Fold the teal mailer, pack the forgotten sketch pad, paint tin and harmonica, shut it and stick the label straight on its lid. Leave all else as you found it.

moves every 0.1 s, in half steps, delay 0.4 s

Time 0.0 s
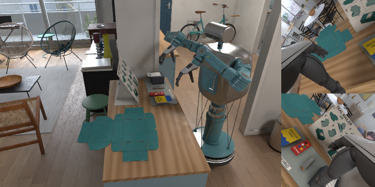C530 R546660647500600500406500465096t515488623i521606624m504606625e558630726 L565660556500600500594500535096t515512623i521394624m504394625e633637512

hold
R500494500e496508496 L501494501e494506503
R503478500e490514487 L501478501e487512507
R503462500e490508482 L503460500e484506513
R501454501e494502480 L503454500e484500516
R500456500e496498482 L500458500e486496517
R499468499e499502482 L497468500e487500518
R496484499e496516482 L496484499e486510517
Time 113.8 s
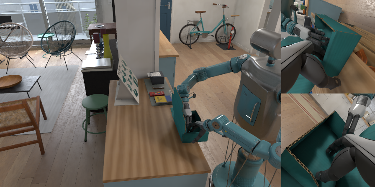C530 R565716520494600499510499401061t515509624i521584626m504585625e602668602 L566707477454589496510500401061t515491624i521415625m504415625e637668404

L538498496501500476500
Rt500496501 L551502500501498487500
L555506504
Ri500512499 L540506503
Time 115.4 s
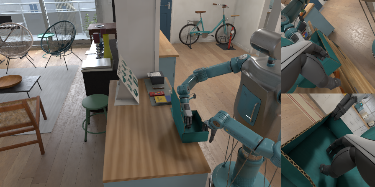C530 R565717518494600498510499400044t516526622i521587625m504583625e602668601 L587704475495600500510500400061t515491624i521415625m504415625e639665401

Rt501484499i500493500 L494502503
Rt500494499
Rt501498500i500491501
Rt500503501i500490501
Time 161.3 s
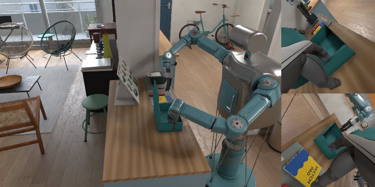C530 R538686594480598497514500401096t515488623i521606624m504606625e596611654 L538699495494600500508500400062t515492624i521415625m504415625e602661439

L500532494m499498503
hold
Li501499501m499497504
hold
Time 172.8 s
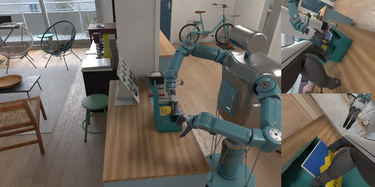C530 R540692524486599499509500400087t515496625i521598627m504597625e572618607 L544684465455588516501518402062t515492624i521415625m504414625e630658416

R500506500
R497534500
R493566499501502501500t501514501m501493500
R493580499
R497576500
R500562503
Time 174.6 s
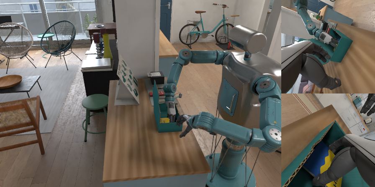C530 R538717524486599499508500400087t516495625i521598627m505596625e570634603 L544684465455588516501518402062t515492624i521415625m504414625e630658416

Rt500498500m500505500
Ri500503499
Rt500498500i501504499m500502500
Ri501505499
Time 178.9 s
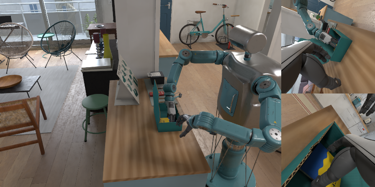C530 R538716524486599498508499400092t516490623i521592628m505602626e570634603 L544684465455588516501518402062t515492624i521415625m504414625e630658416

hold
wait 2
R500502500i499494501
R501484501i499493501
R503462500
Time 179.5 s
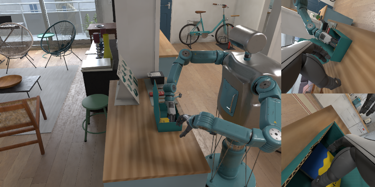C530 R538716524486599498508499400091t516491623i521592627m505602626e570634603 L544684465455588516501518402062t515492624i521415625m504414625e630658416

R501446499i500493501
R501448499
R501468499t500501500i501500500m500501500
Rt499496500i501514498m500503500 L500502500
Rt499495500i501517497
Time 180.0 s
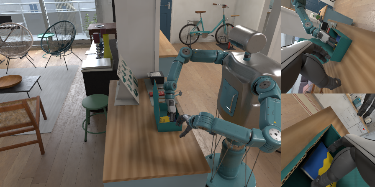C530 R539709524486599499508500400089t516492624i520589628m505602626e570628604 L544684465455588516501518402062t515492624i521415625m504414625e630658416

Rt499496500i501513497
R501494501t500504501i500501499m500498500
R501454504t500505501m500496500
R503416514m500496500
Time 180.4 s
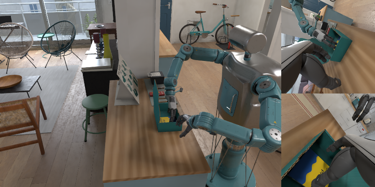C530 R539705524486599499508500400096t515490624i521598627m505605626e571625604 L544684465455588516501518402062t515492624i521415625m504414625e630658416

R503426551499498499500t500501500m500501500
R499462592t500504501i500497501m499500500
R491488619500498500500t500499500i501500500m500498500
R491498627500496500500t500501501i500499500m500499500
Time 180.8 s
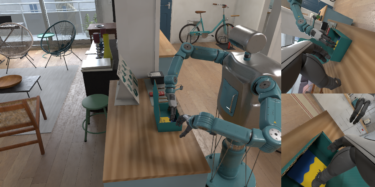C530 R539696525486599499508500400092t515493624i521599626m505602626e572619607 L544684465455588516501518402062t515492624i521415625m504414625e630658416

R494500630501496499500t500506501i500495500m500498500
R494500633501496499500t500514502i499490501m500496500
R491500633501496499500t500514502m500495500
R491502633501496499500t500492498i500506499m500501500
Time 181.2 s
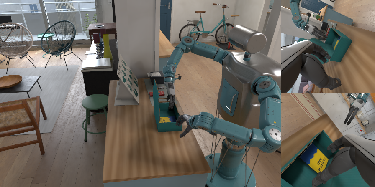C530 R538691548485599498510500401090t515495625i521598626m504601626e577617628 L544684465455588516501518402062t515492624i521415625m504414625e630658416

R490502632t500487497i501510499m500502500
R486502630501498499500
R475502627
R463506622
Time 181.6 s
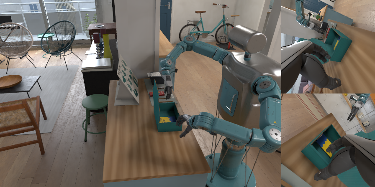C530 R537691577486599498513500401074t515505627i521591627m504597626e587622648 L544684465455588516501518402062t515492624i521415625m504414625e631658416

R460516605
R465532583
R479556549
R492572520501500501500e486524489
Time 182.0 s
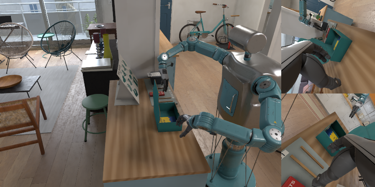C530 R532691605486599498514500401090t515494624i521600626m504599626e594627658 L544684465455588516501518402062t515492624i521415625m504414625e631658416

R496550504e487516490
R499518499
hold
hold
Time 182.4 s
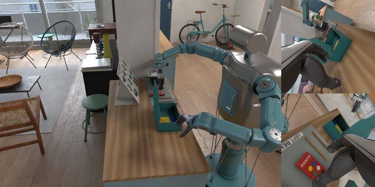C530 R527702617487599498514500401090t515494624i521600626m504599626e592633656 L544684465455588516501518402062t515492624i521415625m504414625e631658416

R500516500t500503500i500498500m500498500
R500532500t500506500i500496500m500496500
R500538500i500496500m500496500
R500534500500502500500t500505500i500496500m500495500
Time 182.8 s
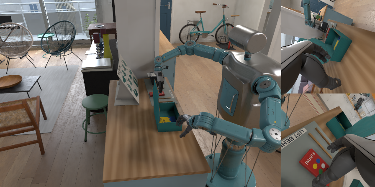C530 R527705617486599498514500401090t515494624i521600626m504599626e592634656 L544684465455588516501518402062t515492624i521415625m504414625e631658416

R500530500t500505500i500496500m500495500
R500524500t500505500m500495500
R499512499t500505500i500497500m500495500
Rt500505500i500496500m500495500
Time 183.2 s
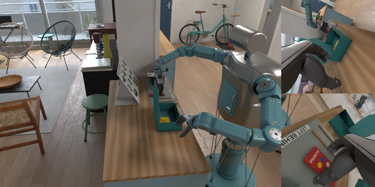C530 R527712617486599498514500401079t515500624i521594626m504595626e591637655 L544684465455588516501518402062t515492624i521415625m504414625e631658416

Rt500505500m500495500
Rt500504500i500496500m500495500
Rt500504500i500496500m500495500
Rt500504500i500496500m500495500
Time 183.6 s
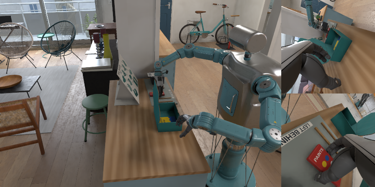C530 R527715617486599498513500401068t515507624i521591626m504588626e590639654 L544684465455588516501518402062t515492624i521415625m504414625e631658416

Rt500504500i500496500m500495500
Rt500504500i500496500m500495500
Rt500499500i500496500m500500499
Ri500495500
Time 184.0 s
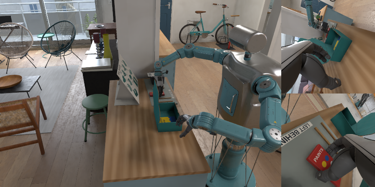C530 R527715617486599498513500401058t515512624i521587626m504582626e590639654 L544684465455588516501518402062t515492624i521415625m504414625e631658416

R500490500i500495500
R500478500i500495500
R500472500i500495500
R500466500i500495500m500500501
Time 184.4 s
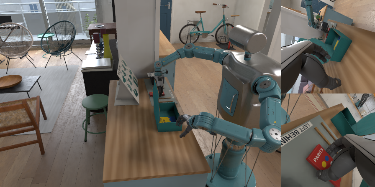C530 R527715617486599498513500401055t515512624i521583626m504581625e590639654 L544684465455588516501518402062t515492624i521415625m504414625e631658416

R500436500i500495500
R501408496i500494500
R510412473500502500500i500494500
R520434443i500494500
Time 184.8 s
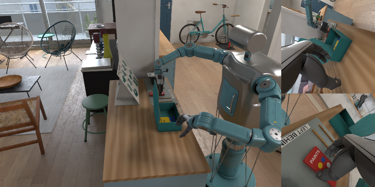C530 R527709617486599498513500401052t515511624i521577626m504581625e591636655 L544684465455588516501518402062t515492624i521415625m504414625e631658416

R531466409499504499500i500494500e504466499
R540492381499508499500i500494500
R537502367500506500500i500494500
R527504366500504500500i500494500
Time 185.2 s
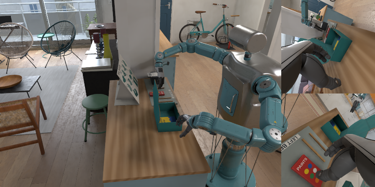C530 R529692611486599499512501401049t516511624i521569626m504581626e594628658 L544684465455588516501518402062t515492624i521415625m504414625e631658416

R514504367i500494500
R507504368i500494500
R507504368i500494500
R507504368i500494500
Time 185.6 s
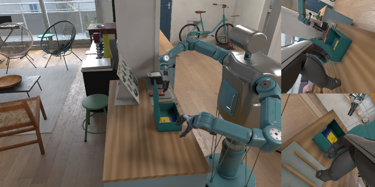C530 R536691584486599500508501400045t516511624i521562626m504581626e589622652 L544684465455588516501518402062t515492624i521415625m504414625e631658416

R504504368t500503500i500497499m500499499
R504502368t500510499i500495498m500496499
R506502367t500504500i500497500m500498500
R507502377t500506500m500496500
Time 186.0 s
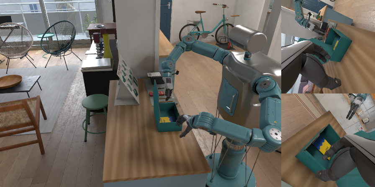C530 R538692555486599500508501400041t516511624i521555626m504581626e579619633 L544684465455588515501518402062t515492624i521415625m504414625e631658416

R503502424t500505500m500496500
R500500475t500506500m500495500
Rt499505500m500495500
Rt499505500m500496500
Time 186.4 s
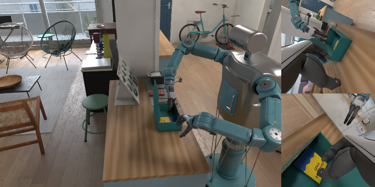C530 R539692527487599500508501400031t516518624i521551626m504578625e573618609 L544684465455588515501518402062t515492624i521415625m504414625e631658416

Rt500505500m500495500
Rt500505500m500496500
Rt500505500m500495500
Rt500505500m500495500
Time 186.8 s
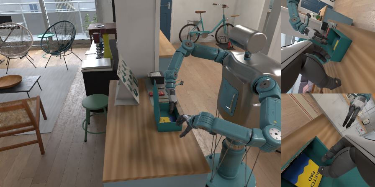C530 R539692524486599499508500400021t515525624i521550626m504571625e572618606 L544684465455588516501518402062t515492624i521415625m504414625e631658416

Rt500505500m500495500
Rt500505500m500495500
Rt500505500m500495500
Rt500505500m500495500
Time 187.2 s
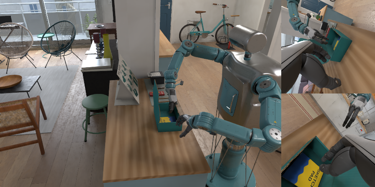C530 R539692524486599499508500400012t515531624i521550626m505565625e572618606 L544684465455588516501518402062t515492624i521415625m504414625e631658416

Rt500505500m500495500
R499500524t500495500i500511500m500503500
R496498578500498500500t500489500i501516501m500510500
R494498619500496500500t500483500i500520500m500515500
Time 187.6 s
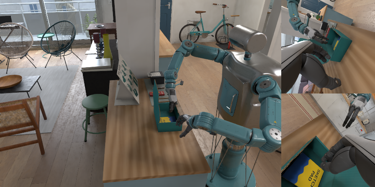C530 R539692524486599499508500400003t515537624i521550626m505559625e572618606 L544684465455588516501518402062t515492624i521415625m504414625e631658416

R496498632t500482500i500520499m500516500
R496498629500498500500t500482500i499519499m500517500
R496496629500496500500t500482500i500518500m500517500
R496496629t500482500i500517500m500517500
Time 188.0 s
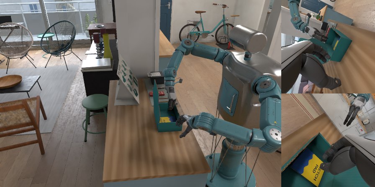C530 R538692538486599499509500400023t515528625i522565626m504567625e574618619 L544684465455588516501518402062t515492624i521415625m504414625e631658416

R496498629501498499500t500482500i500517500m500517500
R493498629501498499500m500512500
R490498629501496499500i500506500m500507500
R483500627t500498500
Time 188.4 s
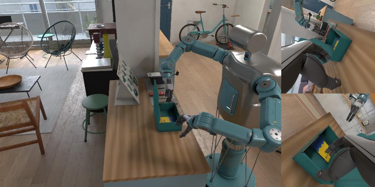C530 R537691566485599498511500401069t515505625i521589626m504589625e583621642 L544684465455588516501518402062t515492624i521415625m504414625e631658416

R470502623e527512530
R460508613
R458518596
R466540571
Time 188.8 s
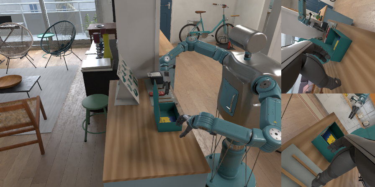C530 R535691594486599498513500401094t515493624i521602626m504601626e593626656 L544684465455588516501518402062t515492624i521415625m504414625e631658416

R482568538
R493568513
R497538503
hold
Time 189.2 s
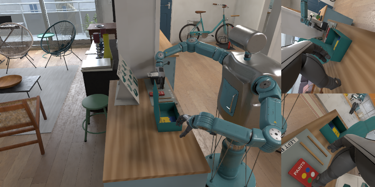C530 R527695615486599498513500401094t515492624i521601626m504601626e593630657 L544684465455588516501518402062t515492624i521415625m504414625e631658416

hold
hold
hold
R496518499t500505500i500498500m500496500
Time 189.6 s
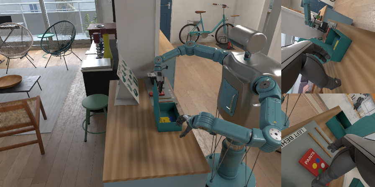C530 R526705617486599498513500401094t515492624i521601626m504601626e591635656 L544684465455588516501518402062t515492624i521415625m504414625e631658416

R490534499
R490540499t500504500i500497500m500496500
R496536499t500504500i500497500m500496500
R500532500t500505500i500497500m500496500
R500526500i500497500m500496500
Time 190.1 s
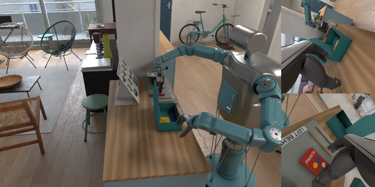C530 R525708617486599498513500401087t515497625i521599626m504598626e590637654 L544684465455588516501518402062t515492624i521415625m504414625e631658416

R499514499t500504500i500497500m500495500
R500506500t500504500i500497500m500495500
Rt500504500i500497500m500495500
Rt500504500i500497500m500495500
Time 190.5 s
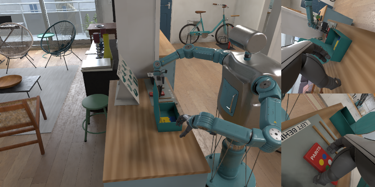C530 R525715617486599498513500401078t515502625i521595626m504594626e589640653 L544684465455588516501518402062t515492624i521415625m504414625e631658416

Rt500504500i500496500m500495500
Rt500504500m500495500
Rt500504500i500495500m500495500
Rt500505500i500494500m500495500
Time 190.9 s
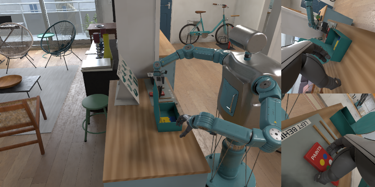C530 R525715617486599498513500401071t515505624i521594625m504587626e589640652 L544684465455588516501518402062t515492624i521415625m504414625e631658416

Rm500495500
Rt500505500i500494500m500495500
Ri500493501m500495500
Rt500505500m500498500
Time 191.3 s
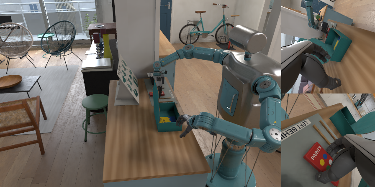C530 R525715617486599498513500401064t515508624i521592625m505581626e589640652 L545684465455588516501518402062t515492624i521415625m504414625e631658416

Rt501500500i500494500m500500499
R501504504t500499500i500495500
R501494504i500495500
R500484503i500494500
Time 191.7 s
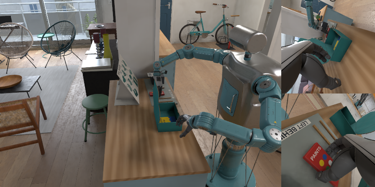C530 R525715617486599498513499401058t515510624i521589625m505577626e589640652 L545684465455588516501518402062t515492624i521415625m504414625e631658416

R500474500i500495500
R500466500i500495500
R499446501i500495500m500501500
R500426500i500495500
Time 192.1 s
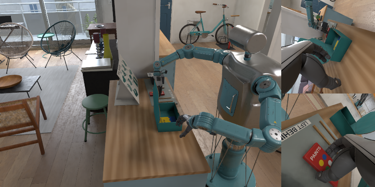C530 R525714617486599498513500401057t515509624i521584625m505578625e589639653 L544684465455588516501518402062t515492624i521415625m504414625e630658416

R500414500i500495500e511456508
R501418499i500495500e507458504
R500450500i500495500
R500484500i500495500
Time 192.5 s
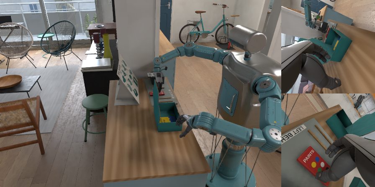C530 R525702617486599498513500401054t515509624i521577625m505578625e591634655 L544684465455588516501518402062t515492624i521415625m504414625e631658416

Ri500495500
Ri500495500
Ri500495500
R500500500i500495500
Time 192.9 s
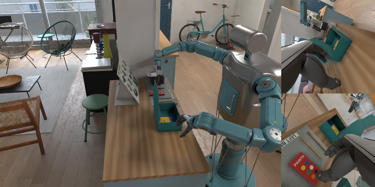C530 R525691617486599499513500401051t515509624i521571625m505578625e592628656 L544684465455588516501518402062t515492624i521415625m504414625e631658416

Ri500495500
Ri500495500
Ri500495500
Ri500495500
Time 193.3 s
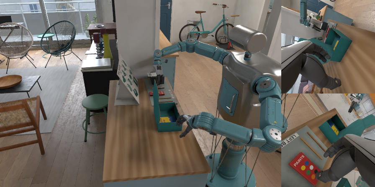C530 R525691617486599498513500401047t515509624i521565625m505578625e592628656 L544684465455588516501518402062t515492624i521415625m504414625e631658416

Ri500495500
Ri500494500
Ri500494500
Rt500506500i500497499
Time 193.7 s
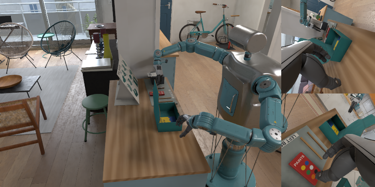C530 R525691617486599498513500401044t515509624i521559626m505578625e592628656 L544684465455588516501518402062t515492624i521415625m504414625e631658416

Rt501516499i500493497m500496500
Rt500506500i500498500
Rt500506500m500496500
Rt500505500m500496500
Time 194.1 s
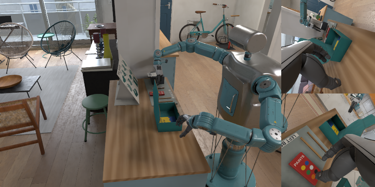C530 R525691617486599498513500401040t515510624i521552625m505578625e592628656 L544684465455588516501518402062t515492624i521415625m504414625e631658416

Rm500496500
Rt500506500m500496500
Rt500505500m499496500
Rt500505500m499496500
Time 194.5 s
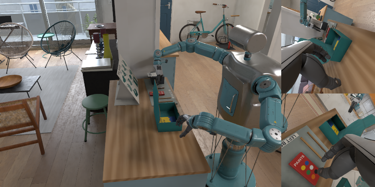C530 R525691617486599498513500401026t515521624i521550626m505573625e592628656 L544684465455588516501518402062t515492624i521415625m504414625e631658416

Rt500505500m500496500
Rt500505500m500496500
Rt499505500m500496500
Rt499505500m500496500
